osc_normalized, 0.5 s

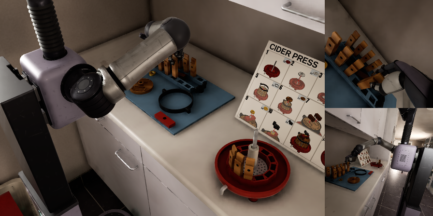R 540 65 118, 1 0 -100, 100 1 1, 10, tips 13 28 104, 20 51 105, 5 50 105, -8 34 50. Base. Camera -236 -894 868, 46 63 -63, 78 -63 -7

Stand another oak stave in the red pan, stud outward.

[-0.204, -0.672, 0.254, 0.024, -0.007, 0.307, 1.00, 0.000, 0.000, 0.000, 0.000, 0.000, 0.000, 0.000, 0.000, 0.000, 0.000, 0.006, -0.010, 0.000, 0.000, 0.000]
